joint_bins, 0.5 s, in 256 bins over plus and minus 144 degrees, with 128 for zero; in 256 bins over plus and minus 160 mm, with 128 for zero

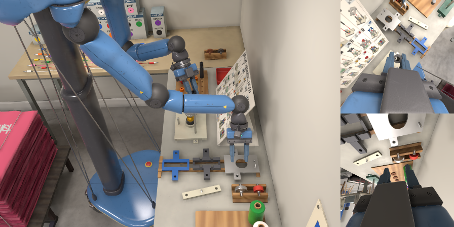R joints -2 27 57 -28 -86 -85, 592 -300 147, 0 -47 -88, 100 1 0, 44. L joints -28 -6 121 18 -85 -28, 412 -38 274, 29 -50 -82, -86 -50 0, 20. Torso joints 816. Base. Camera 453 -1087 1175, -10 71 -69, 99 6 -9

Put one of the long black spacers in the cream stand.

128 128 128 128 128 128 120 128 127 126 128 130 127 27 128 128 128 128
